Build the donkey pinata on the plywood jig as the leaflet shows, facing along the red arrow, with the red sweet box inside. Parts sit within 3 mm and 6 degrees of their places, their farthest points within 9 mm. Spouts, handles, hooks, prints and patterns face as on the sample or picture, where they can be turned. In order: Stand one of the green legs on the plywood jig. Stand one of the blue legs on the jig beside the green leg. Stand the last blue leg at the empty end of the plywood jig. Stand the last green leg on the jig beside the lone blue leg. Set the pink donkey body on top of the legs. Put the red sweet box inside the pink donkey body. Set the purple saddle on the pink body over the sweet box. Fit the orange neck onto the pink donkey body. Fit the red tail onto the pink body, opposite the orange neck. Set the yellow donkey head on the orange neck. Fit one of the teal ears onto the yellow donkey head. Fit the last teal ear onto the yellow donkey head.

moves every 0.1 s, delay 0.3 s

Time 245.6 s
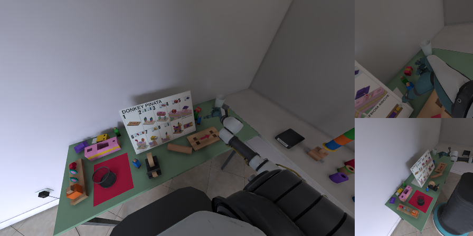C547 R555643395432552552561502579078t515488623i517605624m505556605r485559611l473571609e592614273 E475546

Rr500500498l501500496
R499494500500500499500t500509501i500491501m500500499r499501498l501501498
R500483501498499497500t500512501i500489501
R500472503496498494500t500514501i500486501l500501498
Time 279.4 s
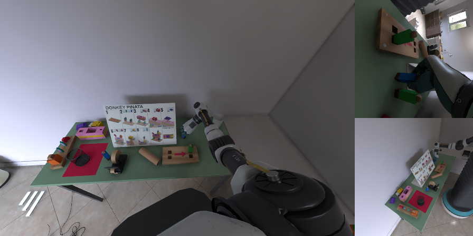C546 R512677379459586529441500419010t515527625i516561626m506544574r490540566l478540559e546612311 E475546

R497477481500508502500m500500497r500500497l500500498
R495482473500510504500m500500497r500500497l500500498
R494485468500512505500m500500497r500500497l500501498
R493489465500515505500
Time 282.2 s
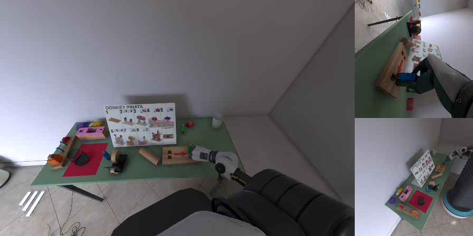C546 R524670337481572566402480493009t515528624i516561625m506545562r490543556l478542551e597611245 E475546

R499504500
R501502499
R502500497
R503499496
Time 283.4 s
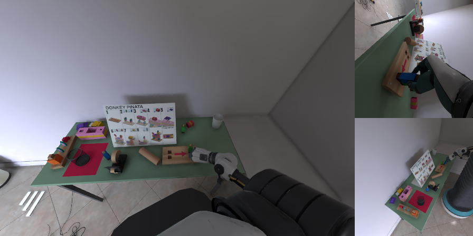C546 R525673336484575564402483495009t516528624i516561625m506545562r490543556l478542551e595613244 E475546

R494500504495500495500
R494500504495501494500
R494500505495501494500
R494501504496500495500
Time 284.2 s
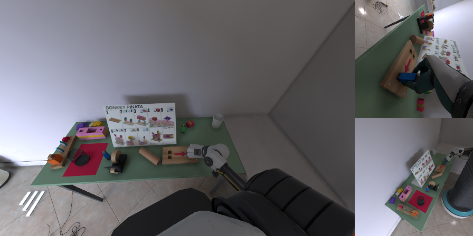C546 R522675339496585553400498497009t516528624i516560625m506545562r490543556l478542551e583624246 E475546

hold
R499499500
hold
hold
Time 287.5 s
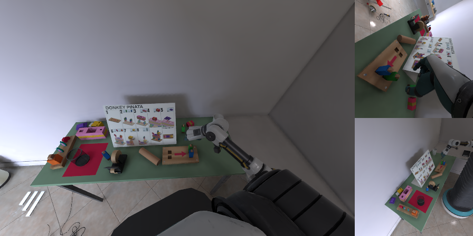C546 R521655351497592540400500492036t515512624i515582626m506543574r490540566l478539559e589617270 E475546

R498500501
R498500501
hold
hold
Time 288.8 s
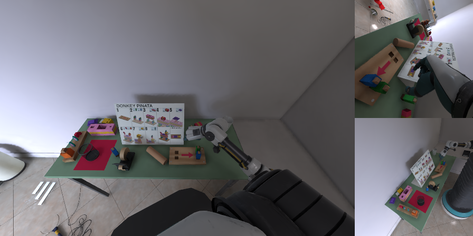C546 R520655352496591540400499492036t515512624i515582626m506543574r490540566l478539559e588618269 E475546

B524536574
B525537577
B524537576
B523535573
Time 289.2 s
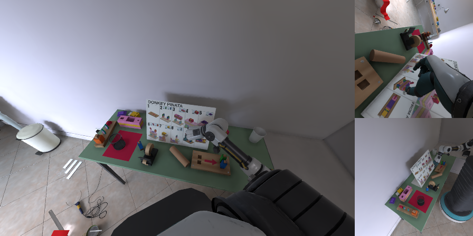C547 R520656351497592540400500492036t515512624i515582626m506543574r490540566l478539559e591618266 E475546

B522533568
B520529559
B517524550
B513519540
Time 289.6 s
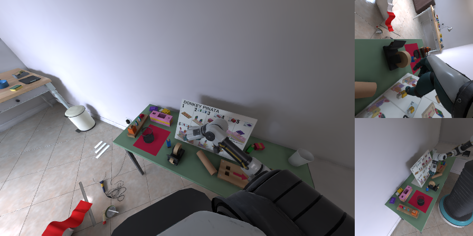C547 R521656351497592540400500492036t515512624i515582626m506543574r490540566l478539559e591618267 E475546

B509513527
B505507514
hold
hold
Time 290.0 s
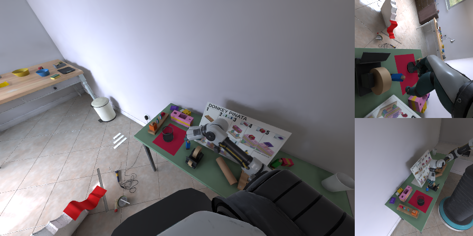C547 R522656352497592540400500492036t515512624i515582626m506543574r490540566l478539559e590617270 E475546

hold
hold
hold
R498508505498500499500
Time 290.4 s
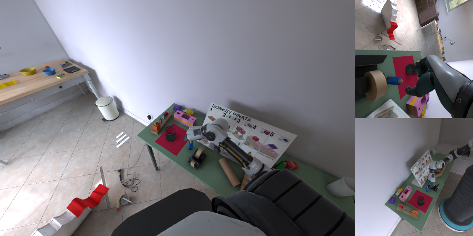C546 R521656352496592540400499492036t515512624i515582626m506543574r490540566l478539559e588617270 E475546

R500517510496500499500
R501519511495499499500
R501516510496499499500
R500509505
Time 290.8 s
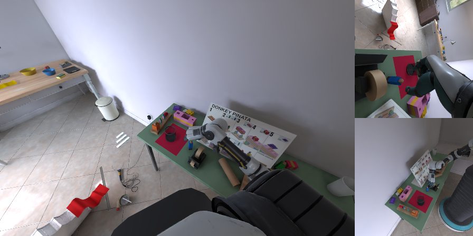C546 R521659354497593538400500492036t515512624i515582626m506543574r490540566l478539559e584620271 E475546

R499502501
hold
hold
hold
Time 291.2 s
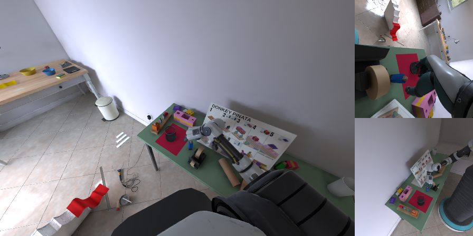C546 R522664356497594534400500491036t515512624i515582626m506543574r490540566l478539559e580623273 E475546

hold
R500498500
hold
hold
R499499499
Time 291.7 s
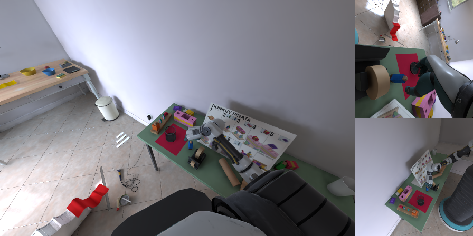C546 R522664356498594534400500492036t515512624i515582626m506543574r490540566l478539559e580622273 E475546

hold
R499500499t500505500i500495500
R499506499
R500514499t500505500i500495500
R499521500t500504500i500494500
R499523499t500504500i500494500
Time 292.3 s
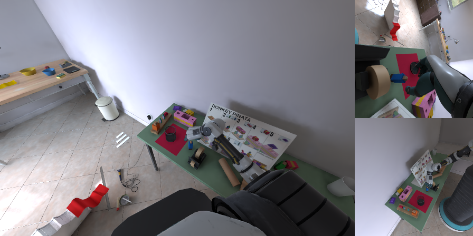C546 R522665356498594534400500492031t515515624i515578626m506543574r490540566l478539559e580623273 E475546

R499519499i500494500
R499514500t500504500i500494500
R499507500t500504500i500494500
Rt500504500i500494500
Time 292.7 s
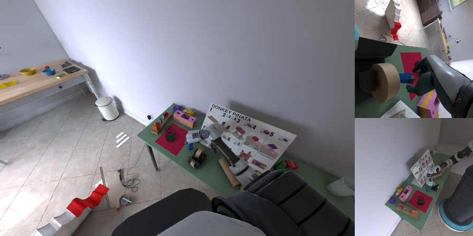C546 R522673356497594534400500492024t515519624i515572626m506543574r490540566l478539559e576625271 E475546

Rt500504500i500494500
Rt500504500i500493500
Rt500504500i501493500
Rt500505500i500498499
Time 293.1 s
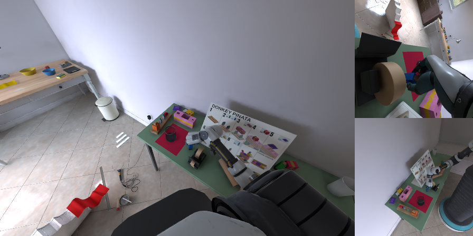C546 R522676356497594534400500492016t515523624i515566626m506543574r490540566l478539559e575627270 E475546

Rt500505499i501494498
Rt501513497i502486495m500500498r500500498l501501498
Rt502521493i504478491m500500497r500500497
Rt502523492i504477490m500500497l501500497
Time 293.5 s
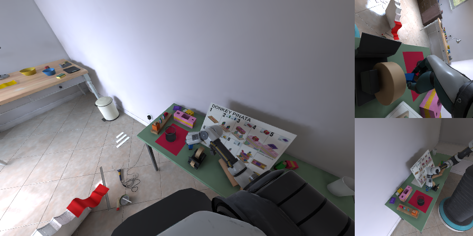C546 R522676356498594534400500492012t515526625i516562626m506543574r490540566l478539559e575627270 E475546

R499498500i503476491m500500497r500500497l500500497
R500488501500500501500t502523493m500500497r500500497
R501476503502500502500t503522493m500500497r500500497l500500498
R503463508505501506500t507522493i493477489m500500497r500500497l501501498
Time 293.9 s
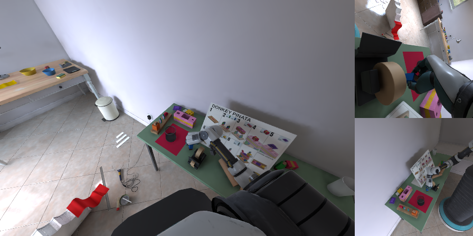C546 R522676356498594534400500492009t515527624i518560625m506543571r490540563l479539557e575627270 E475546

R504455511508501509500t512521493m500500497l501501498
R505452512509501511500t514521493i494477488m500500497r500501497l500501498
R504455511509500510500i499477489m500500497l500500498
R502465509507500508500i502479491l500501498
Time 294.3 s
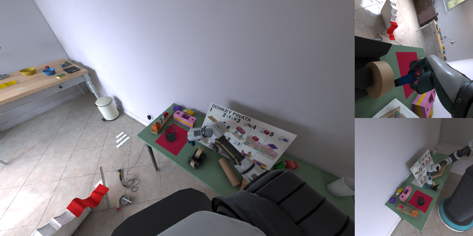C546 R523665359492592539400495492007t509529623i524558626m506543567r490540559l479540554e582622272 E475546

R501476506505500505500t500524493i503481492m500501498r500501499
R500486504i502480491l500501499
Rt497524492m500501499r499501499
R498498500500500501500
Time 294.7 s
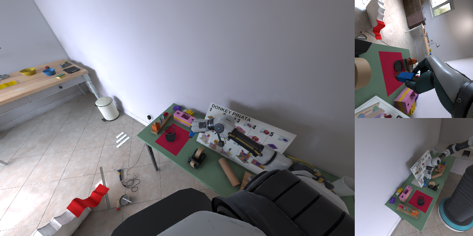C546 R524647364480585550402482491009t523526624i516558625m506544564r490541557l479541551e600602278 E475546

hold
hold
Rt498522493i504477491r500501500
B499499494
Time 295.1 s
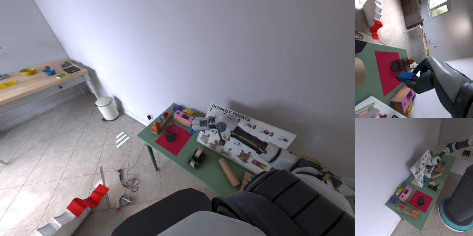C546 R524646364479584550402481491009t521528624i515560626m506545563r490542556l478542551e601600278 E475546

B498498483
Ri500475489 B498497470
B497495458
B495494448
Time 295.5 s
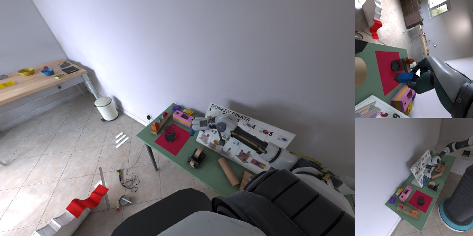C546 R525646364480584550402481491009t516528624i522560627m506545563r490543556l478542551e602600278 E475546

Rt505522493i503476490 B494493439
B494493433
B493492428
R498499499 B493492424
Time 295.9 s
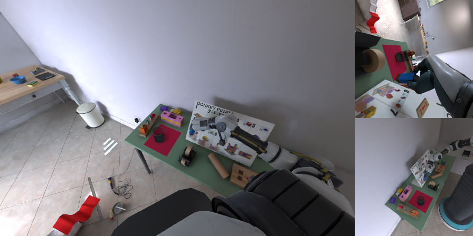C547 R525646364479584550402481491009t516528624i516560626m506545563r490543556l478542551e600600280 E475546

Rt500522493 B493492422
B493492423
B493492427
B494492434
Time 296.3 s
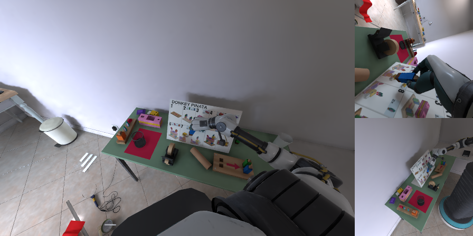C546 R524646364479584550402481491009t519528624i515560626m506545563r490543556l478542551e599600281 E475546

B495493441
R498499500500500499500 B496495449
B496496460
B497497471
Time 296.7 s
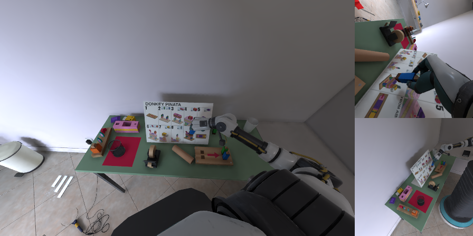C546 R524646364479584550402481491009t518528624i516560626m506545563r490543556l478542551e599600281 E475546

B499498484
hold
hold
Rt499522493
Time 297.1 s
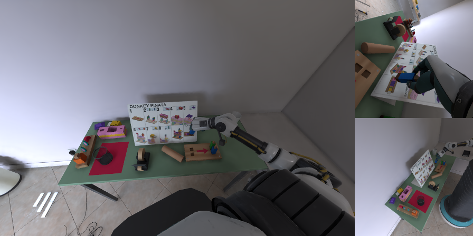C546 R524646364480584550402482491009t518528624i516560626m506545563r490543556l478542551e600601279 E475546

hold
hold
R500506493
R500515487501499500500
